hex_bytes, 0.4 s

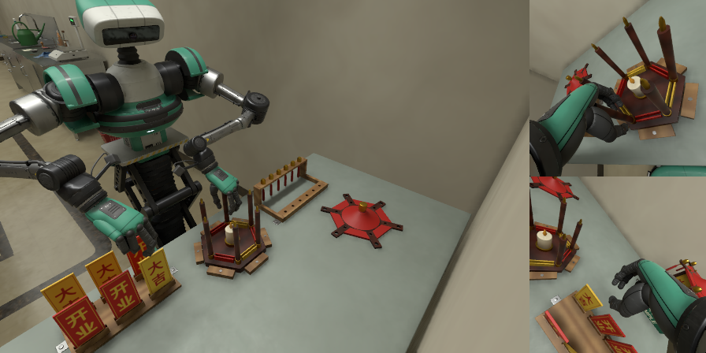R -286 481 442, 5 100 -1, 95 -5 -32, 22, tips 16 30 123, 24 67 125, 6 67 124, -10 40 65, -21 39 58. L -134 593 714, -1 100 1, -89 -1 46, 33, tips 15 -23 124, 24 -71 125, 6 -70 126, -10 -42 60, -22 -40 54. Base. Camera 689, 0 55 83, 100 1 0

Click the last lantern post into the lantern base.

8BA7B393E7B27D5BA6B6B7FB8047FA7FE7EE7F08007FB7FF8007FF7FC7FC7FF7FF7F680167D800800800A6780080080080A80880D8008008008017F58027F97FE812800800800
